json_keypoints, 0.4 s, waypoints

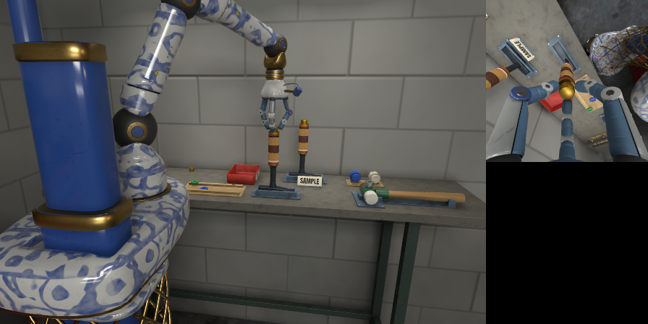R 367 -331 248, 0 -1 -100, -43 90 -1, 30, tips 0 -23 147, 20 12 147, -20 12 147. Base. Camera -684 -406 431, 95 16 -28, 17 -99 -1
{"arm": {"points": [366.5, -330.3, 368.1, 377.2, -353.7, 248.2, 355.9, -308.7, 247.9], "thumb": [0.0, -22.8, 146.7], "index": [19.6, 11.7, 146.6], "middle": [-19.8, 11.8, 146.8]}, "base": [0.0, 0.0, 0.000]}

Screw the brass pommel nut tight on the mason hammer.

{"arm": {"points": [366.3, -330.3, 367.3, 378.3, -353.2, 247.5, 354.9, -309.1, 247.1], "thumb": [0.0, -22.5, 146.5], "index": [19.7, 11.9, 146.7], "middle": [-19.9, 12.0, 146.8]}, "base": [-0.1, 0.1, 0.000]}
